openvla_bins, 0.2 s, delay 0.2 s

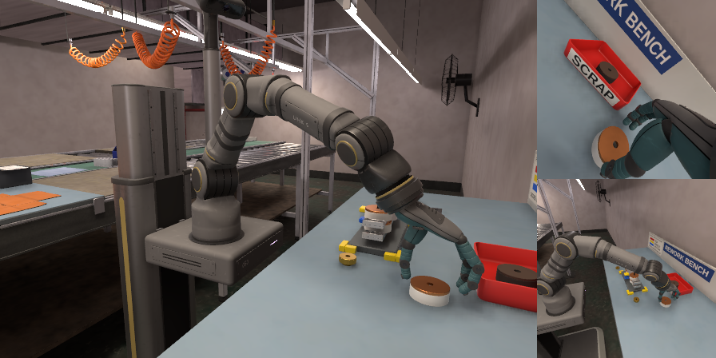R 236 140 475, 0 98 19, 89 9 -46, 59, tips 12 3 104, 18 74 105, 3 76 105. Base. Camera 258, 0 -98 -19

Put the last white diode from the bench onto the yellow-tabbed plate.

128 129 129 128 128 128 145 128 128 128 128 127 128 128 126 128 128 128 128
